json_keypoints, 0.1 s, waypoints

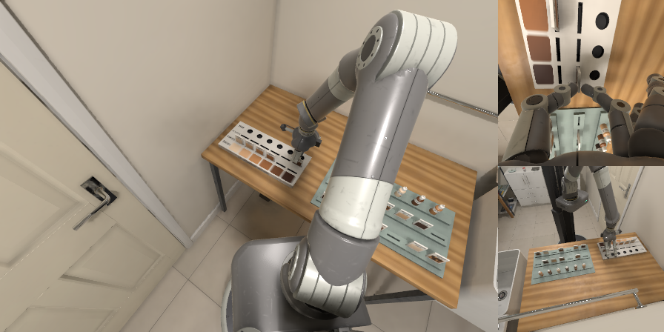R 564 -121 104, 9 -7 -99, 77 -63 12, 4, tips 0 -17 175, 30 117 163, 0 10 176, -30 116 164. Base. Camera 10 151 893, 55 -5 -84, -9 -100 0
{"arm": {"points": [553.0, -112.1, 222.9, 554.9, -113.2, 102.3, 573.7, -128.4, 105.2], "thumb": [0.0, -17.5, 174.5], "index": [30.3, 116.5, 163.3], "middle": [0.0, 10.2, 176.1], "ring": [-30.3, 116.2, 164.4]}, "base": [0.0, 0.0, 0.000]}

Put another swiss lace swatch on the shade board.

{"arm": {"points": [551.8, -110.9, 204.6, 551.4, -110.0, 83.6, 574.9, -129.5, 87.3], "thumb": [0.0, -18.1, 175.8], "index": [30.3, 124.2, 157.0], "middle": [0.0, 16.4, 178.4], "ring": [-30.3, 123.5, 158.4]}, "base": [0.1, 0.0, -0.001]}
